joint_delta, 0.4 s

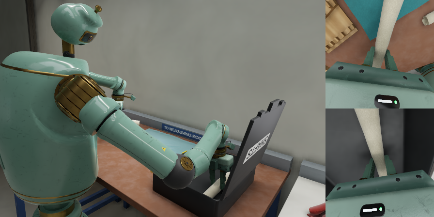R joints 53 32 -43 82 87 -126 -126, 545 -288 30, 5 -12 -99, 34 -93 13, 28. L joints 90 78 -92 129 114 -101 57, 358 336 126, -1 0 -100, -43 -90 0, 28. Torso joints 325. Base. Camera -37 -833 509, 49 84 -24, 87 -50 4

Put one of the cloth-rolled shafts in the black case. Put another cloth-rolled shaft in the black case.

R495497499493486514489490 L502500501501504497502490 B500500500
